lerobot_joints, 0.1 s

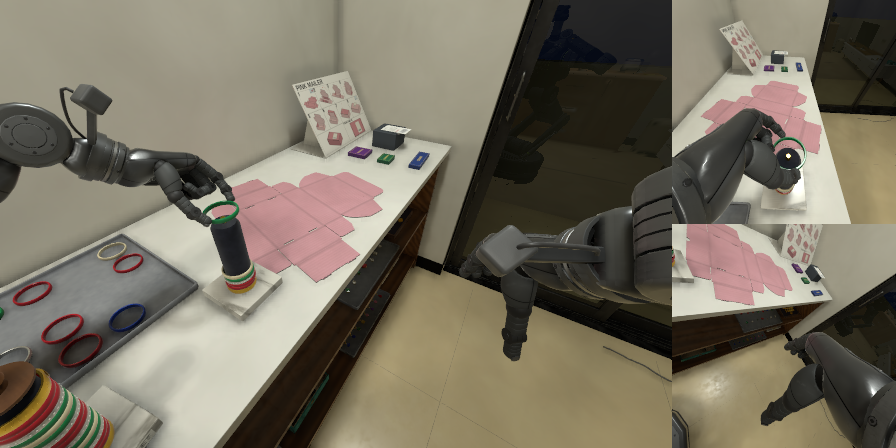R joints 98 55 -53 139 78 -108 75, 391 -194 977, 0 0 -100, 100 0 0, 96, tips 15 -12 123, 21 106 124, 4 106 125, -13 107 122, -28 104 102. L joints 94 57 -60 93 104 -66 34, 564 200 1013, -14 -60 -79, -97 24 -1, 36, tips 15 -12 125, 16 -82 126, 6 -44 68, -10 -41 61, -22 -40 55. Torso joints 171. Base. Camera 178 0 1266, 80 0 -60, 0 -100 0
{"right_j1.pos": 98.3, "right_j2.pos": 55.3, "right_j3.pos": -53.2, "right_j4.pos": 138.7, "right_j5.pos": 78.0, "right_j6.pos": -107.6, "right_j7.pos": 74.6, "right_grip.pos": 100, "right_thumb_x.pos": 14.9, "right_thumb_y.pos": -12.0, "right_thumb_z.pos": 123.1, "right_index_x.pos": 21.1, "right_index_y.pos": 105.6, "right_index_z.pos": 124.2, "right_middle_x.pos": 3.9, "right_middle_y.pos": 106.3, "right_middle_z.pos": 125.3, "right_ring_x.pos": -12.5, "right_ring_y.pos": 106.7, "right_ring_z.pos": 121.6, "right_little_x.pos": -28.1, "right_little_y.pos": 104.4, "right_little_z.pos": 102.2, "left_j1.pos": 94.1, "left_j2.pos": 57.5, "left_j3.pos": -59.8, "left_j4.pos": 92.9, "left_j5.pos": 103.7, "left_j6.pos": -65.9, "left_j7.pos": 33.5, "left_grip.pos": 37, "left_thumb_x.pos": 14.9, "left_thumb_y.pos": -12.0, "left_thumb_z.pos": 124.9, "left_index_x.pos": 15.5, "left_index_y.pos": -81.9, "left_index_z.pos": 125.6, "left_middle_x.pos": 6.3, "left_middle_y.pos": -43.6, "left_middle_z.pos": 68.3, "left_ring_x.pos": -9.7, "left_ring_y.pos": -41.3, "left_ring_z.pos": 60.9, "left_little_x.pos": -21.7, "left_little_y.pos": -40.3, "left_little_z.pos": 55.3, "t1.pos": 171.5, "forward.pos": 0.0, "left.pos": 0.0, "turn_left.pos": 0.0}

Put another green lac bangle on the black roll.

{"right_j1.pos": 98.3, "right_j2.pos": 55.3, "right_j3.pos": -53.2, "right_j4.pos": 138.7, "right_j5.pos": 78.0, "right_j6.pos": -107.6, "right_j7.pos": 74.6, "right_grip.pos": 100, "right_thumb_x.pos": 14.9, "right_thumb_y.pos": -12.0, "right_thumb_z.pos": 123.1, "right_index_x.pos": 21.1, "right_index_y.pos": 105.6, "right_index_z.pos": 124.2, "right_middle_x.pos": 3.9, "right_middle_y.pos": 106.3, "right_middle_z.pos": 125.3, "right_ring_x.pos": -12.6, "right_ring_y.pos": 106.7, "right_ring_z.pos": 121.6, "right_little_x.pos": -28.2, "right_little_y.pos": 104.3, "right_little_z.pos": 102.2, "left_j1.pos": 91.5, "left_j2.pos": 58.2, "left_j3.pos": -60.0, "left_j4.pos": 94.0, "left_j5.pos": 103.3, "left_j6.pos": -64.1, "left_j7.pos": 33.0, "left_grip.pos": 22, "left_thumb_x.pos": 14.9, "left_thumb_y.pos": -16.0, "left_thumb_z.pos": 124.8, "left_index_x.pos": 15.0, "left_index_y.pos": -78.2, "left_index_z.pos": 125.5, "left_middle_x.pos": 6.3, "left_middle_y.pos": -43.6, "left_middle_z.pos": 68.3, "left_ring_x.pos": -9.8, "left_ring_y.pos": -41.3, "left_ring_z.pos": 61.3, "left_little_x.pos": -21.5, "left_little_y.pos": -40.3, "left_little_z.pos": 55.2, "t1.pos": 171.4, "forward.pos": 0.0, "left.pos": -0.1, "turn_left.pos": 0.0}
